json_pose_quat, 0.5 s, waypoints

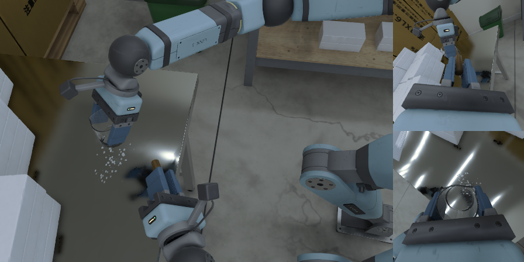R 757 23 906, 33 46 -82, 74 -67 -7, 61. L 609 140 955, 49 -86 -13, -62 -23 -75, 16. Camera 475 363 1550, 13 -48 -87, -98 -17 -5
{"right": {"position": [0.757, 0.023, 0.906], "rotation": [0.150, -0.876, -0.380, -0.256], "gripper": 0.061}, "left": {"position": [0.609, 0.140, 0.955], "rotation": [0.065, 0.431, -0.617, 0.655], "gripper": 0.016}}

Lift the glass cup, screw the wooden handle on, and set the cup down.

{"right": {"position": [0.716, 0.000, 0.917], "rotation": [0.215, -0.784, -0.534, -0.234], "gripper": 0.055}, "left": {"position": [0.632, 0.100, 0.949], "rotation": [0.064, 0.436, -0.615, 0.653], "gripper": 0.011}}
